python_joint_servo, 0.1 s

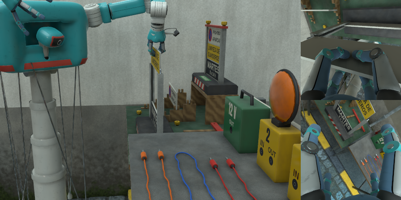R joints 60 66 -22 130 111 -67 91, 341 -118 1296, 13 78 -61, 98 -19 -3, 126, tips 0 -73 123, 72 0 123, 0 72 123, -72 0 123. L joints 83 80 -81 105 -76 103 52, 375 409 1124, -32 20 -93, 94 21 -28, 9, tips 0 13 120, 12 0 119, 0 -10 119, -9 0 119. Torso joints 563. Base. Camera 1538 -579 1300, -75 61 -25, 64 77 0
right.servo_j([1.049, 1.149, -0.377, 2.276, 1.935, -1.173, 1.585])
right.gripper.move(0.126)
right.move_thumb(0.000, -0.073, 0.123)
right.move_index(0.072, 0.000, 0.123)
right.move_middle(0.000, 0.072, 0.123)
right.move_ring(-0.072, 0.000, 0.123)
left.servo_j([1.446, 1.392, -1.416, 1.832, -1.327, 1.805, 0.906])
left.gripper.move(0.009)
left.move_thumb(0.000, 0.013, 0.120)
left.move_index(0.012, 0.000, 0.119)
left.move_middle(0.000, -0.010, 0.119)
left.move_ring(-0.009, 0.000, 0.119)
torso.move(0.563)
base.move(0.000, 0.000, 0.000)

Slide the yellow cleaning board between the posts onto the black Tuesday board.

left.servo_j([1.431, 1.388, -1.420, 1.836, -1.339, 1.788, 0.910])
left.gripper.move(0.000)
left.move_thumb(0.000, 0.005, 0.116)
left.move_index(-0.006, -0.002, 0.107)
left.move_middle(0.002, 0.005, 0.109)
left.move_ring(0.004, -0.002, 0.111)
